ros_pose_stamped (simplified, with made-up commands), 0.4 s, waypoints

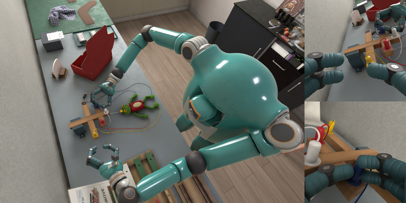R 506 -351 89, 81 59 -6, 55 -71 45, 6, tips 0 -11 130, 12 10 130, -12 14 133. L 584 -112 177, 6 -97 -23, -90 4 -43, 27, tips 0 22 129, 12 -21 130, -12 -21 130. Base. Camera 569 133 865, -36 -39 -84, -83 54 11
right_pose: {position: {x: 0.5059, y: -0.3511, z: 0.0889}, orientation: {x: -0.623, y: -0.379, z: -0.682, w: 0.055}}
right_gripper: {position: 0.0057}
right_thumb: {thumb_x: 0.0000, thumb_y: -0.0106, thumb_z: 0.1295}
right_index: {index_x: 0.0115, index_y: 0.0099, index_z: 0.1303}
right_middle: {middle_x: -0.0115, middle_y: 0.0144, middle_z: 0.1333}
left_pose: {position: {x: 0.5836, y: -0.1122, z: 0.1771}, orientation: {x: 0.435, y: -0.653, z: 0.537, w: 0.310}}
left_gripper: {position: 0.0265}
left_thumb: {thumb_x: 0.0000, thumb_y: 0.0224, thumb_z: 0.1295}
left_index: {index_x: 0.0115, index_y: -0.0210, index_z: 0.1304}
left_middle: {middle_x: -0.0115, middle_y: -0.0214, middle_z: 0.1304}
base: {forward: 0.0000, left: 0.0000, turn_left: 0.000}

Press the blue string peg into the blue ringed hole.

right_pose: {position: {x: 0.5044, y: -0.3519, z: 0.0784}, orientation: {x: -0.631, y: -0.378, z: -0.675, w: 0.056}}
right_gripper: {position: 0.0000}
right_thumb: {thumb_x: 0.0000, thumb_y: -0.0079, thumb_z: 0.1276}
right_index: {index_x: 0.0115, index_y: 0.0068, index_z: 0.1299}
right_middle: {middle_x: -0.0115, middle_y: 0.0078, middle_z: 0.1305}
left_pose: {position: {x: 0.5855, y: -0.1130, z: 0.1774}, orientation: {x: 0.435, y: -0.653, z: 0.537, w: 0.310}}
left_gripper: {position: 0.0267}
left_thumb: {thumb_x: 0.0000, thumb_y: 0.0217, thumb_z: 0.1295}
left_index: {index_x: 0.0115, index_y: -0.0227, index_z: 0.1305}
left_middle: {middle_x: -0.0115, middle_y: -0.0220, middle_z: 0.1303}
base: {forward: -0.0002, left: -0.0002, turn_left: 0.000}
